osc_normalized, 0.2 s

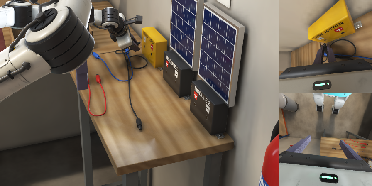R 373 3 285, 0 0 -100, 0 100 0, 128. L 680 595 52, 50 53 -69, 5 -81 -59, 16. Camera 260 -918 767, 24 83 -51, 96 -27 1

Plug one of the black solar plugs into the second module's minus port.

[0.000, 0.000, 0.000, 0.000, 0.000, 0.000, -1.00, 0.000, 0.000, 0.000, 0.000, 0.000, 0.000, 1.00]
